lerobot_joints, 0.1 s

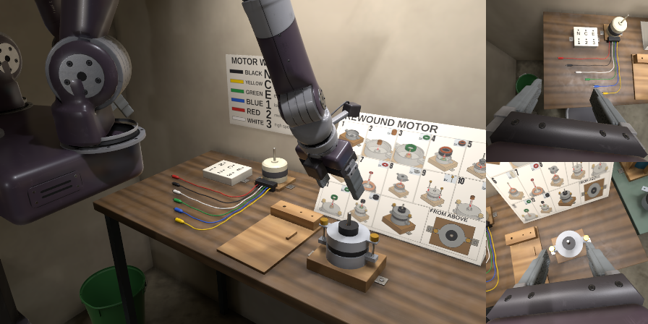R joints 46 14 58 89 113 20 34, 402 -440 220, 53 -9 -84, -16 -99 0, 70. L joints 22 5 37 123 119 19 29, 402 256 293, 48 -11 -87, -22 -98 1, 94. Torso joints 881. Base. Camera -279 -745 571, 72 58 -37, 61 -79 -5
{"right_j1.pos": 46.1, "right_j2.pos": 14.0, "right_j3.pos": 58.4, "right_j4.pos": 88.7, "right_j5.pos": 112.6, "right_j6.pos": 20.4, "right_j7.pos": 34.0, "right_grip.pos": 75, "left_j1.pos": 21.9, "left_j2.pos": 4.6, "left_j3.pos": 37.2, "left_j4.pos": 122.7, "left_j5.pos": 119.0, "left_j6.pos": 19.2, "left_j7.pos": 28.9, "left_grip.pos": 100, "t1.pos": 881.4, "forward.pos": 0.0, "left.pos": 0.0, "turn_left.pos": 0.0}

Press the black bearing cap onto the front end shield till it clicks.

{"done": true}
